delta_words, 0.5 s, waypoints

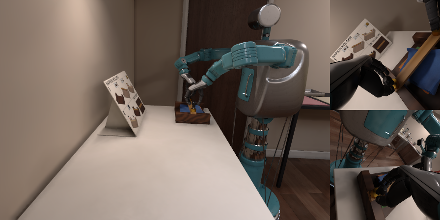R 184 314 1390, 0 100 0, 55 0 -83, 33, tips 15 22 124, 24 71 125, 6 71 126. L 181 313 1154, 0 100 0, 98 -1 -20, 33, tips 15 -22 124, 24 -70 125, 6 -71 126. Base. Camera 436, 1 30 95, 100 -4 0

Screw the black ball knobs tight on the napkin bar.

R right 0 ccw 52 open 1t500500500i501500500m501500500 L right 1 down 1 ccw 52 close 1t500500500i500500500m500501500 B500501500
